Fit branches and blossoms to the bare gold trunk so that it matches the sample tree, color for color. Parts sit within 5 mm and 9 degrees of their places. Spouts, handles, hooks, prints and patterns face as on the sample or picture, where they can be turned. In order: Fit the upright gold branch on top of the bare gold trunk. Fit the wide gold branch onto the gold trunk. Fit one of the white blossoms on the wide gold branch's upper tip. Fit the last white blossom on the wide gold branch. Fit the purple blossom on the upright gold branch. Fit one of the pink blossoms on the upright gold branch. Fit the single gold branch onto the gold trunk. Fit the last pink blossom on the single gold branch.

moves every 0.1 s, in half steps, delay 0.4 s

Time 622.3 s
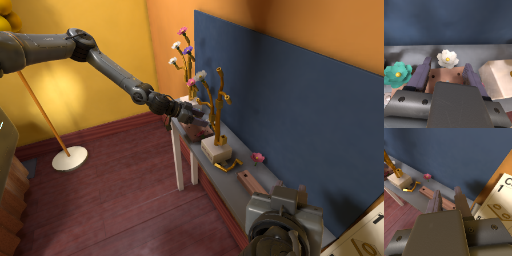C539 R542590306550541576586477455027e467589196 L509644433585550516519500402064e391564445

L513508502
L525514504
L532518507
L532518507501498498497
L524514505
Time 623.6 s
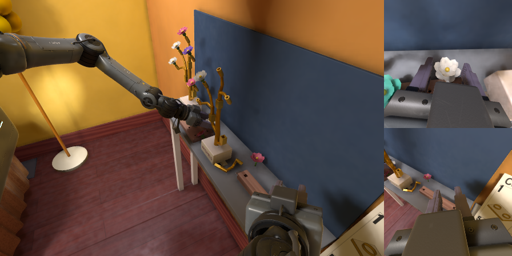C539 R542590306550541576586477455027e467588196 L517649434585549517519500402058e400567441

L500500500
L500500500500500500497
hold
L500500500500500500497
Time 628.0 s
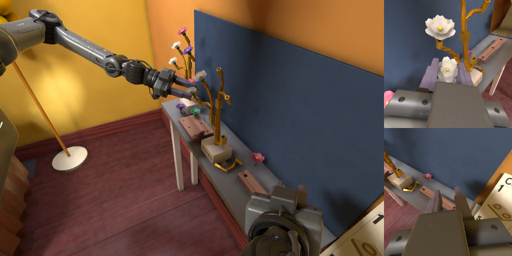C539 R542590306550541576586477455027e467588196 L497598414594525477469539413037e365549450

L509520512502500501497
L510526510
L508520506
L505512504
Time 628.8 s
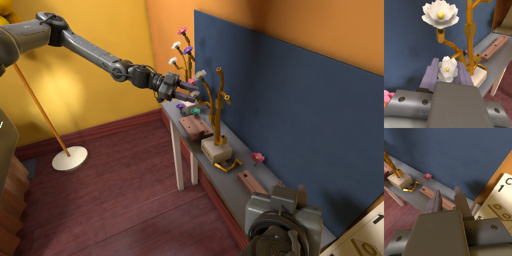C539 R542590307550541576586477455027e467588196 L500603417594524476468539414037e369551450

L500500493
L500494487502502501528
hold
L501498496
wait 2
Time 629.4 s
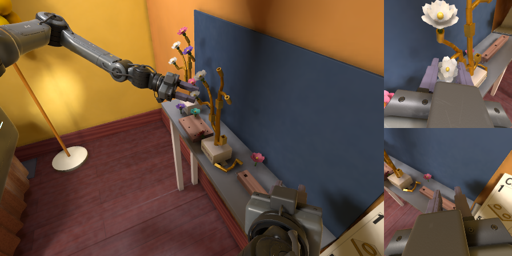C539 R542590307550541576586477455027e467588196 L500603416594525476468539414037e369551450

hold
hold
L500500500
hold
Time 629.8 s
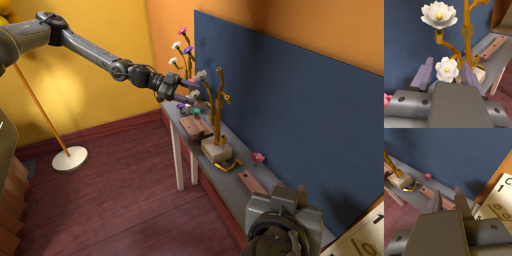C539 R542590306550541576586477455027e467588196 L500602415594525475467539414065e369551450

hold
L485496504
L468492509499500502500
L454496521499494504500
L448504529497488508500
L457520538492480511500
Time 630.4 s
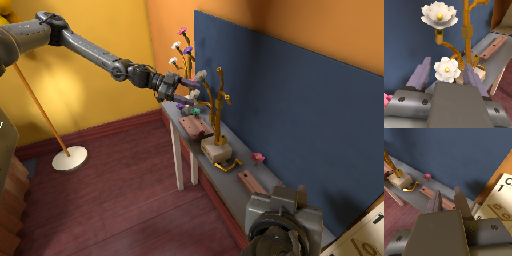C539 R542590306550541576586477455027e467588196 L499602415594525475467539414065e369551450

L469532544488474513500
L476536545488472513500
L479536544488472513500
L478538543486472515500
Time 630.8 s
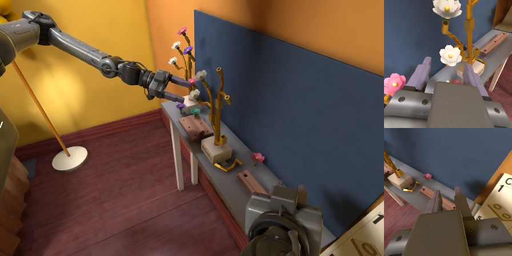C539 R542590306550541576587477455027e467588196 L489602421594529481471536411065e359549449

L478536543486472515500
L479534544486470512500e502496501
L480536543486470512500
L479534542486472512500
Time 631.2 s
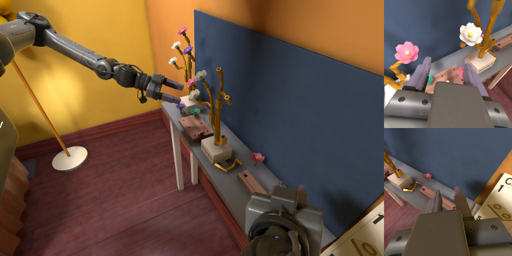C539 R542590306550541576586477455027e467588196 L484610431593538498488525404065e354550448

L477536540483472512500
L476534542484470511500
L476532539486470512500
L476532539485472514500
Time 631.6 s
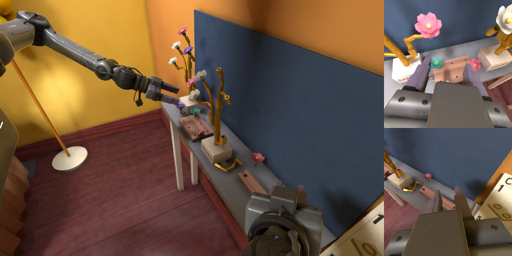C539 R542590306550541576586477455027e467589196 L480618440587547514508514401065e353549448

L474534541485472514500
L476536542486472515500
L480536540488474516500
L498542536492482514500
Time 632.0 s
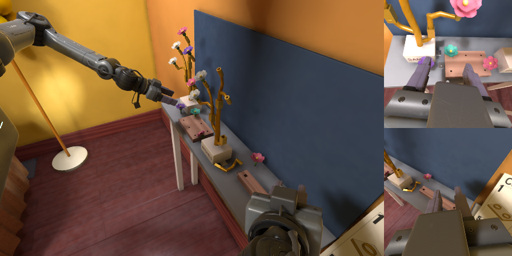C539 R542590306550541576586477455027e467589196 L474626449578557526529504404065e354550448

L518548533496490509500e558504506
L526540525499494504500
L522526517
L510516507
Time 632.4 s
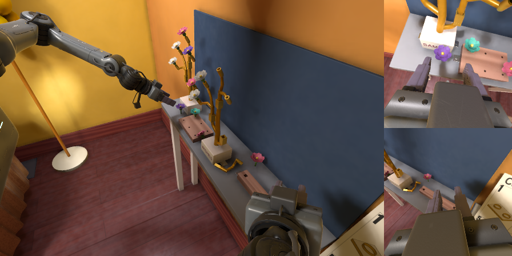C539 R542590306550541576586477455027e467589196 L470634459565568534548499412065e357550449

hold
hold
hold
L509508504
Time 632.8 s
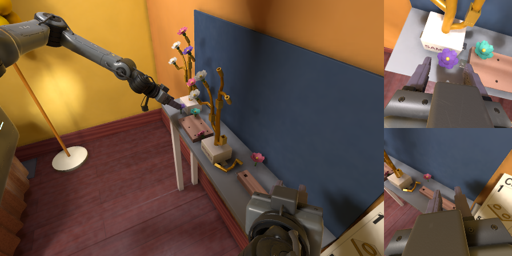C539 R542590306550541576586477455027e467589196 L475642464561570536551500414065e367551450

L517518508
L522524511
L523526512500500500497
L519522512
L514516508
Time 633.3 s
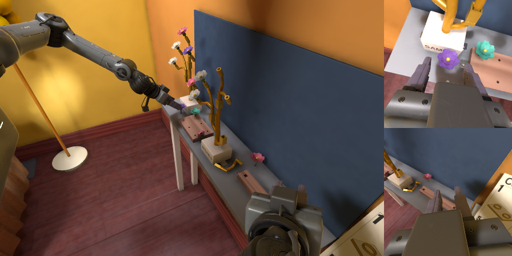C539 R542590306550541576586477455027e467589196 L475643464561571536551500414065e369552450

L506508505500500500497
hold
L499500502500500500497
hold
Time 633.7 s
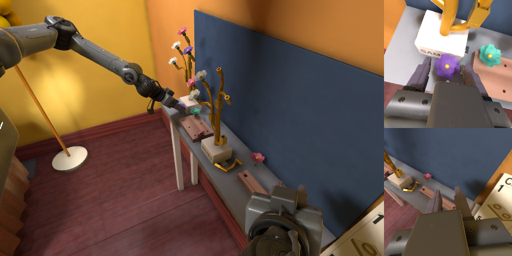C539 R542590306550541576586477455027e467589196 L480648466561571536551500414062e375554449

L500500500500500500497
hold
L500500500500500500497
hold
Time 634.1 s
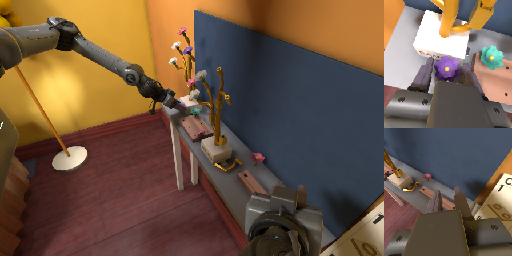C539 R542590306550541576586477455027e467589196 L481649467561571536551500414056e377555449

L500500500500500500497
hold
L500500500500500500497
hold
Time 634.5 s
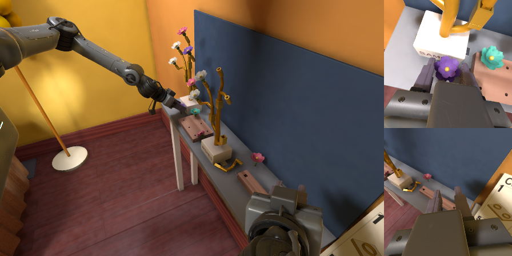C539 R542590306550541576586477455027e467589196 L481649467561570536551500414050e377555449

L498498499500500500497
L495484496
L490468493500500500497
L488448479501504498497e468476503
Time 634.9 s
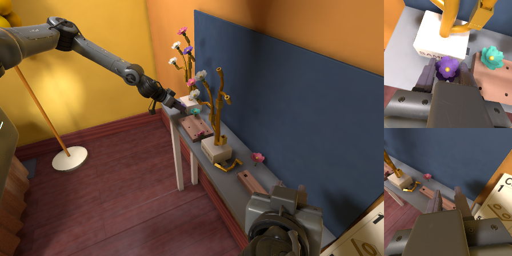C539 R542590306550541576586477455027e467589196 L481649467561570536551500414046e377555449

L488432463501508498497e462472501
L492426447504514498497e456474502
L496424435505518496497
L501424428505520496497
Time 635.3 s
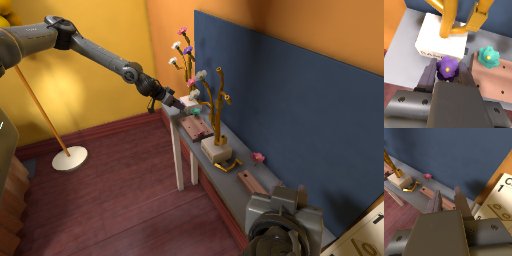C539 R542590306550541576586477455027e467589196 L480646466561571536551500414043e374553449

L504424428507522498497
L509426424508522496497
L513428422506524495497
L518430423506526495497
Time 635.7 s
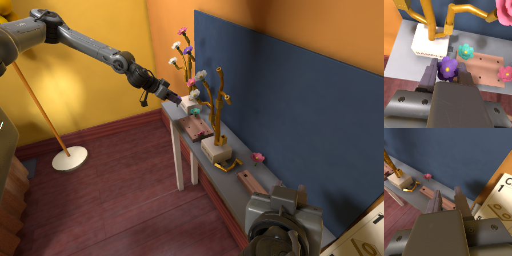C539 R542590306550541576587477455027e467589196 L478627453567568531540502408040e363547450

L520432423509526494497
L524432421510524493500e520476500
L528434419512524491497
L533436420512526491500
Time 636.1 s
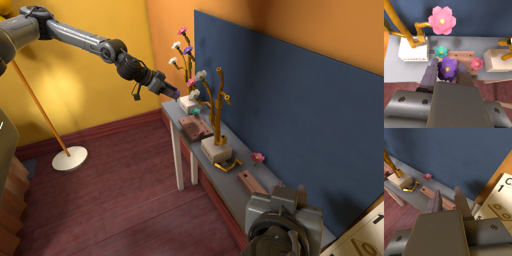C539 R542590306550541576587477455027e467589196 L479613438573565523526505403038e360545449

L536440419512526491500
L538438419510526490497
L543442420511526488500
L548446419513526490500e564474495
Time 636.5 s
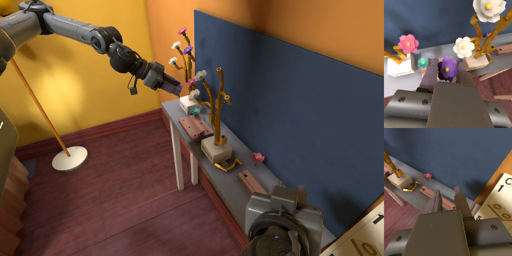C539 R542590306550541576586477455027e467589196 L484597420580559513507513401038e364541450

L553448420511524488500e569472492
L558452423512524487500e570474487
L561458426512522487500
L564466431511520486500
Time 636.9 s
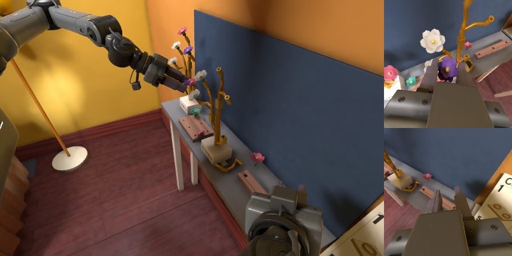C539 R542590306550541576586477455027e467589196 L492584402586552501489521403037e374537450

L563478440510516487500
L550492460506510492500
L536502479504506495500e534500488
L519502492
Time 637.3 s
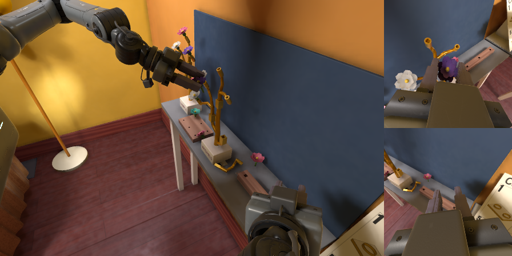C539 R542590306550541576586477455027e467589196 L506572382590543489473534410037e394531445

hold
L500502503
hold
hold
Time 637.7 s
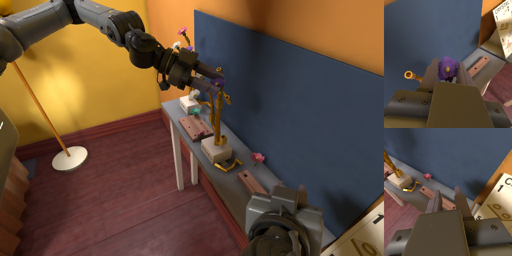C539 R542590306550541576586477455027e467588196 L516571374591538484468539414037e403531442

L503506502
L508512503497500500500
L509512502
L506512502
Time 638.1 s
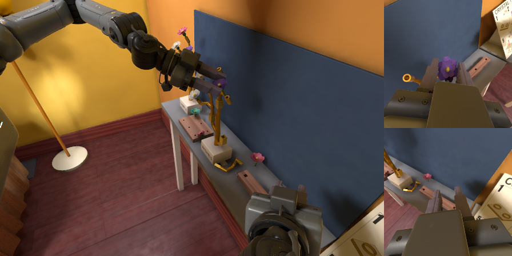C539 R542590306550541576586477455027e467588196 L517571374591538484468539414037e402531442

L507510500
L510510500
L511512498
L511514498
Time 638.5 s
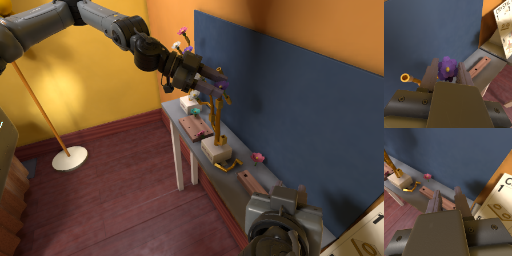C539 R542590306550541576586477455027e467588196 L518573375591538484468538413037e403533442

L512520501
L509522504502500501497
L505516504
L502510504
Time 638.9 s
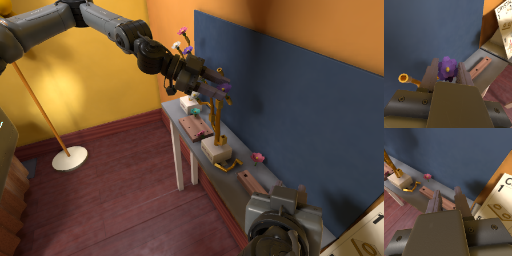C539 R542590306550541576586477455027e467588196 L520575375591538484469538413037e405535442

hold
hold
hold
hold
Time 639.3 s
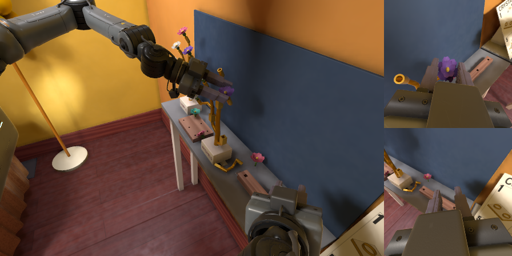C539 R542590306550541576586477455027e467588196 L521577375591537483469539413037e406536442

L495504506
L488500509500500503528
L490498507
hold
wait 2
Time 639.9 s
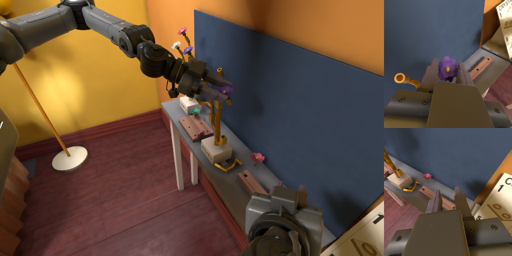C539 R542590306550541576586477455027e467588196 L521577376591538483468538413037e405536442

hold
hold
hold
R501508516499502502538 L486492502
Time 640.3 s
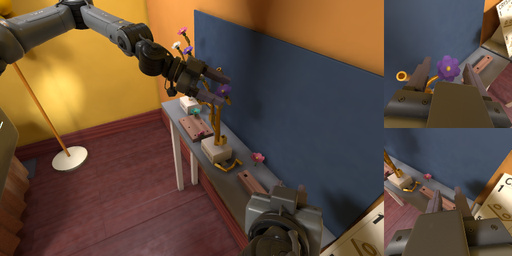C539 R542590306550541576586477455027e467588196 L520577376591539483468538413065e404536443

R499518534 L467486508e470488510
R497530558498506506500 L445482524498502499500e441488518
R495544574496510512500 L431484538498506499500
R495552584495512516500 L431492558498510499500
R494558585494514518500 L438498573500512497500
R495560586493516520500 L440504583498512496500
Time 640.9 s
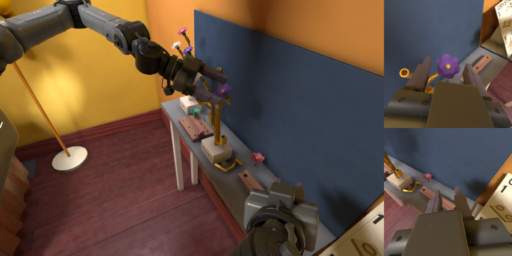C539 R542592310551542575586477455027e469590199 L516576377591538483468538413065e400534444

R495560586493518520500 L442506584498514496500
R496560585492518517500 L444506585500514497500
R499560584492518517500 L445506586498512499500
R502562584492516517500 L445508586497510498500
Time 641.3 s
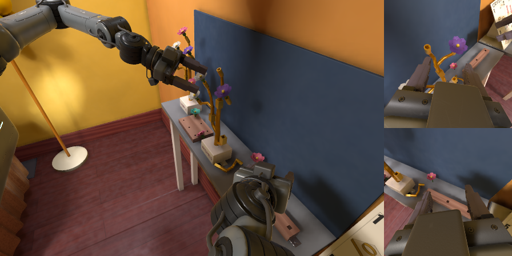C539 R542603328552550569584486448065e476599217 L502574389590537477463538415065e378537449

R503562582494516515500 L445508586500510497500
R507564580495516514500 L445508586500508497500
R515564576494514511500 L446506589500506497500
R524562565497510508500 L446506589501504498500
